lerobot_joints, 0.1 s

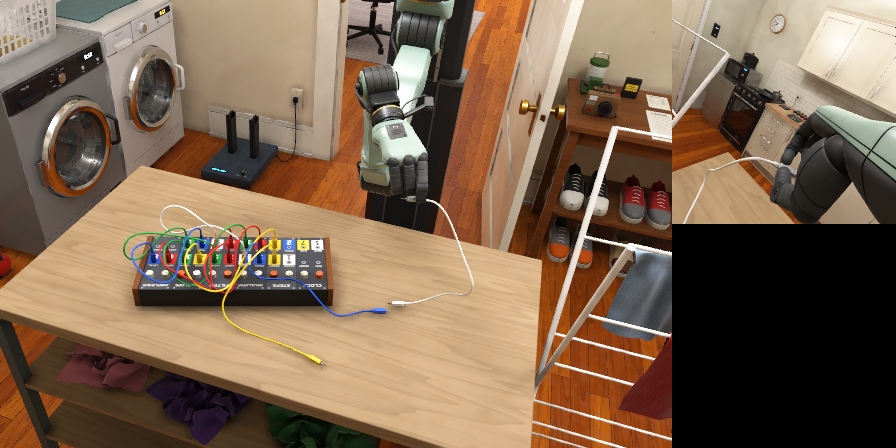R joints 1 43 117 29 -102 0, 701 127 337, 29 32 -90, 85 35 39, 0, tips 23 42 128, 25 66 131, 8 54 76, -14 52 67. Torso joints 600. Base. Camera 1662 220 993, -77 -20 -60, -30 95 6
{"j1.pos": 0.8, "j2.pos": 43.3, "j3.pos": 116.9, "j4.pos": 29.2, "j5.pos": -101.9, "j6.pos": 0.3, "grip.pos": 0, "thumb_x.pos": 23.0, "thumb_y.pos": 42.3, "thumb_z.pos": 128.5, "index_x.pos": 24.6, "index_y.pos": 66.0, "index_z.pos": 131.0, "middle_x.pos": 8.0, "middle_y.pos": 54.5, "middle_z.pos": 75.6, "ring_x.pos": -13.7, "ring_y.pos": 52.0, "ring_z.pos": 67.3, "t1.pos": 600.1, "forward.pos": 0.0, "left.pos": 0.0, "turn_left.pos": 0.0}

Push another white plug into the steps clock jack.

{"j1.pos": 2.6, "j2.pos": 37.1, "j3.pos": 122.0, "j4.pos": 31.3, "j5.pos": -104.1, "j6.pos": -0.5, "grip.pos": 0, "thumb_x.pos": 25.0, "thumb_y.pos": 57.3, "thumb_z.pos": 121.5, "index_x.pos": 27.6, "index_y.pos": 52.0, "index_z.pos": 122.0, "middle_x.pos": 8.0, "middle_y.pos": 54.6, "middle_z.pos": 75.6, "ring_x.pos": -13.7, "ring_y.pos": 52.0, "ring_z.pos": 67.4, "t1.pos": 600.1, "forward.pos": 0.0, "left.pos": 0.0, "turn_left.pos": 0.0}
